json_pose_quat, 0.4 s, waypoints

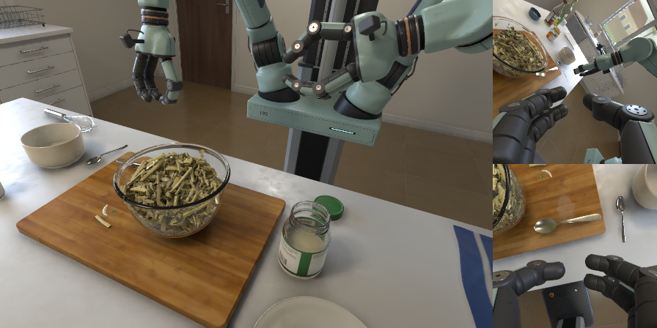R 657 -298 173, 16 3 -99, -30 -95 -8, 26, tips 0 -25 158, 15 23 160, -15 24 160. L 649 38 307, 5 -92 -40, -49 -37 79, 23, tips 0 24 177, 15 -22 178, -15 -22 178. Camera 1202 176 459, -77 -32 -56, -41 91 5
{"right": {"position": [0.657, -0.298, 0.173], "rotation": [0.026, -0.985, 0.153, -0.078], "gripper": 0.026, "thumb": [0.000, -0.025, 0.158], "index": [0.015, 0.023, 0.160], "middle": [-0.015, 0.024, 0.160]}, "left": {"position": [0.649, 0.038, 0.307], "rotation": [0.526, 0.812, -0.195, 0.160], "gripper": 0.023, "thumb": [0.000, 0.024, 0.177], "index": [0.015, -0.022, 0.178], "middle": [-0.015, -0.022, 0.178]}}

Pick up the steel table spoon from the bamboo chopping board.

{"right": {"position": [0.686, -0.302, 0.145], "rotation": [0.053, -0.914, 0.394, -0.082], "index": [0.015, 0.024, 0.160]}, "left": {"position": [0.681, 0.021, 0.289], "rotation": [0.587, 0.755, -0.209, 0.204], "gripper": 0.024, "thumb": [0.000, 0.024, 0.176]}}
